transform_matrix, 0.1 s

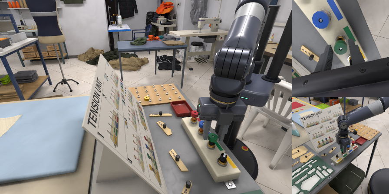R 624 93 75, 0 0 -100, -61 80 0, 35. Base. Camera 1023 185 419, -64 -58 -50, -66 75 -2
matrix: -0.796 -0.605 0.001 0.624 -0.605 0.796 -0.001 0.093 0.000 -0.002 -1.000 0.075; gripper: 0.035
base: 0.000 0.000 0.000

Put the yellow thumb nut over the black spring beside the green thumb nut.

matrix: -0.796 -0.606 0.001 0.624 -0.606 0.796 -0.004 0.093 0.001 -0.003 -1.000 0.084
